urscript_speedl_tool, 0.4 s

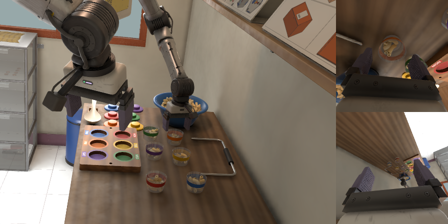R -87 302 677, 9 95 30, -95 0 31, 94. L 125 697 1513, -1 100 0, -93 -1 -37, 87. Base. Camera 775, 5 39 92, 99 -13 0

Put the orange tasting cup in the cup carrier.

speedl(in_tool([0.000, 0.000, 0.000, 0.00, 0.00, 0.00]), a=5) # right
rq_move(0) # right
speedl(in_tool([-0.001, -0.001, 0.023, 0.00, 0.00, 0.00]), a=5) # left
rq_move(20) # left
set_base([0.000, 0.000, 0.000])
